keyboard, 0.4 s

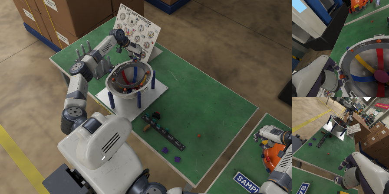R 516 1019 440, 0 100 0, -60 0 80, 11, tips 15 28 125, 16 65 125, 6 44 74, -10 41 66, -22 39 59. L -64 1144 1066, 1 100 0, -100 1 2, 3, tips 16 -33 124, 16 -59 125, 7 -44 65, -10 -42 58, -21 -41 52. Base. Camera 2113, 0 83 56, 100 0 0

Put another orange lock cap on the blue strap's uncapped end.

L> f5 s1 l1 x3
